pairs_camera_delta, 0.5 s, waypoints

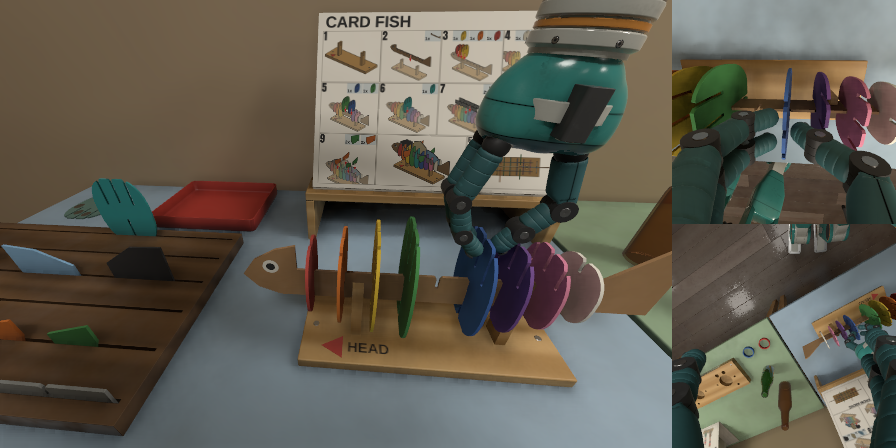R 276 -162 -120, 0 85 53, -85 -28 45, 126, tips 0 -75 146, 12 74 147, -12 74 147. L 144 12 258, -8 83 55, 99 14 -7, 10, tips 0 14 145, 12 -13 146, -12 -13 147. Base. Head 32 32. Camera 284, 0 -85 -53

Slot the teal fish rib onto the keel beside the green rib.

R: position x=+0 y=+1 z=+0 rotation rx=+0.6 ry=+0.2 rz=-0.5 | L: position x=-41 y=-33 z=-1 rotation rx=+0.1 ry=-6.3 rz=-4.0 grip=+1 thumb thumb_x=+0 thumb_y=+0 thumb_z=+0 index index_x=+0 index_y=+0 index_z=+0 middle middle_x=+0 middle_y=+0 middle_z=+0 | base forward=+0 left=+0 turn_left=+0.0 | head pan=-0.1 tilt=-0.1
